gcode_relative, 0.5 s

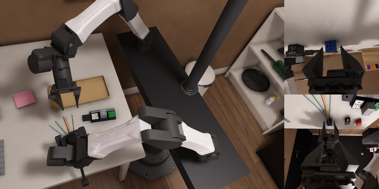R 489 -32 166, 10 71 -69, -98 17 4, 48. L 518 69 23, 6 -73 -68, 100 6 2, 55. Camera 492 394 891, -32 -45 -84, -91 40 13

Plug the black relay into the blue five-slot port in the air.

T1 G91 G1 X27.0 Y12.3 Z15.6 A1.4 B-1.1 C2.8 S48.0
T2 G91 G1 X-12.7 Y17.7 Z37.5 A1.1 B8.0 C6.4 S56.6
